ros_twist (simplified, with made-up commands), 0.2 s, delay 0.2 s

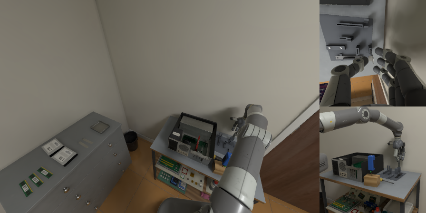R 723 -453 942, 13 -6 -99, 90 -42 15, 24, tips 0 -24 176, 30 15 179, 0 23 178, -30 13 178. Base. Camera 26 166 1701, 79 9 -61, 11 -99 0

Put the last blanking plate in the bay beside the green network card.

twist: {linear: {x: 0.000, y: 0.000, z: 0.000}, angular: {x: 0.00, y: 0.00, z: 0.00}}
gripper: {position: 0.013}
thumb: {thumb_x: 0.000, thumb_y: 0.036, thumb_z: 0.004}
index: {index_x: 0.000, index_y: 0.000, index_z: 0.000}
middle: {middle_x: 0.000, middle_y: -0.019, middle_z: 0.005}
ring: {ring_x: 0.000, ring_y: 0.000, ring_z: 0.000}
cmd_vel: {linear: {x: 0.000, y: 0.000}, angular: {z: 0.00}}
